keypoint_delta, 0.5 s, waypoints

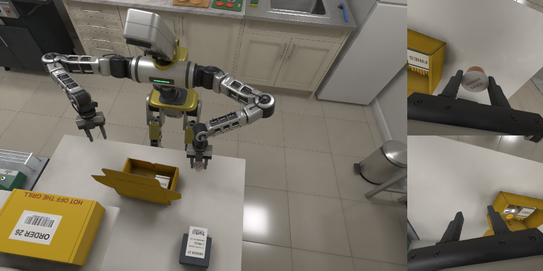R -467 937 610, 9 94 -33, 96 0 28, 50. L 12 989 495, -1 97 -26, 100 0 -6, 51. Base. Camera 1118, 3 83 56, 100 -4 0

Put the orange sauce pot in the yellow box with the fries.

R500500500499500500499500500 L325489475487501492498501509 B500500500
